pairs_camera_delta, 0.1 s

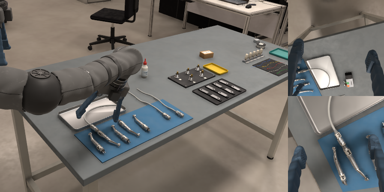R -163 70 1068, -44 72 54, 85 13 52, 124. L -471 -141 1016, -7 86 50, -28 -50 82, 124. Camera 678, 7 -86 -50

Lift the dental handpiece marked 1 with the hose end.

R: position x=+57 y=+12 z=-18 rotation rx=-2.6 ry=+2.1 rz=-18.1 | L: position x=+0 y=+0 z=+0
